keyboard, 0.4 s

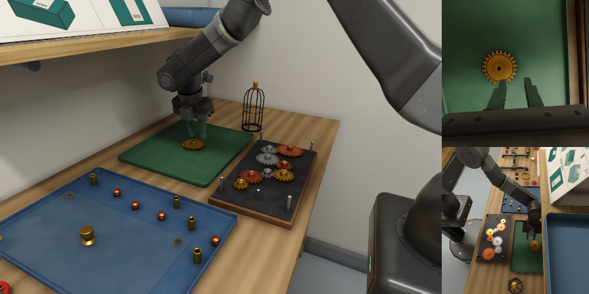R -57 358 792, 12 96 23, 89 0 -46, 30. Camera 428, 2 45 89, 100 -4 0

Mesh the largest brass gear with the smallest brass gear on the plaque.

> a17 f7 w29 k1 q1 j1
